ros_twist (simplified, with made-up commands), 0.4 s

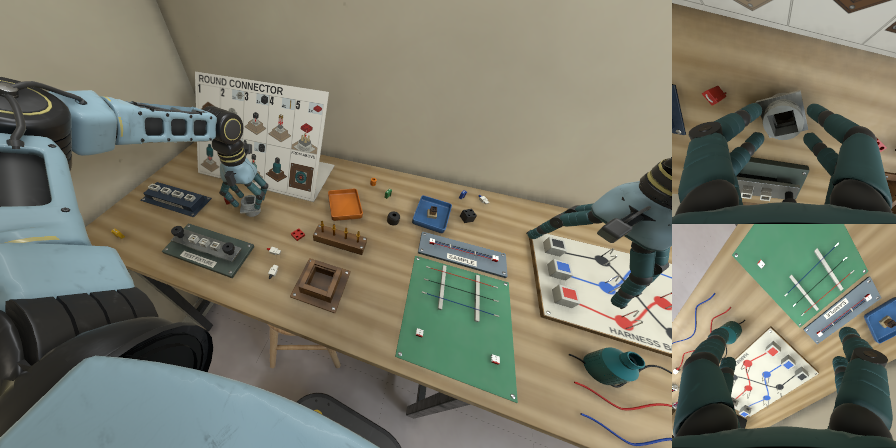R 483 -204 1021, 0 0 -100, 58 81 0, 112, tips 19 -66 131, 19 66 131, -19 66 131, -19 -66 131. L 467 487 850, 0 0 -100, 32 -95 0, 46, tips 19 31 131, 19 -31 131, -19 -31 131, -19 31 131. Base. Camera 122 36 1356, 57 29 -77, 45 -89 0

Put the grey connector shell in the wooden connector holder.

right_twist: {linear: {x: 0.000, y: 0.000, z: 0.000}, angular: {x: 0.00, y: 0.00, z: 0.00}}
right_gripper: {position: 0.112}
right_thumb: {thumb_x: 0.000, thumb_y: 0.000, thumb_z: 0.000}
right_index: {index_x: 0.000, index_y: 0.000, index_z: 0.000}
right_middle: {middle_x: 0.000, middle_y: 0.000, middle_z: 0.000}
right_ring: {ring_x: 0.000, ring_y: 0.000, ring_z: 0.000}
left_twist: {linear: {x: -0.001, y: 0.000, z: -0.003}, angular: {x: 0.00, y: 0.01, z: 0.00}}
left_gripper: {position: 0.047}
left_thumb: {thumb_x: 0.000, thumb_y: 0.000, thumb_z: 0.000}
left_index: {index_x: 0.000, index_y: 0.000, index_z: 0.000}
left_middle: {middle_x: 0.000, middle_y: 0.000, middle_z: 0.000}
left_ring: {ring_x: 0.000, ring_y: 0.000, ring_z: 0.000}
cmd_vel: {linear: {x: 0.000, y: 0.000}, angular: {z: 0.000}}
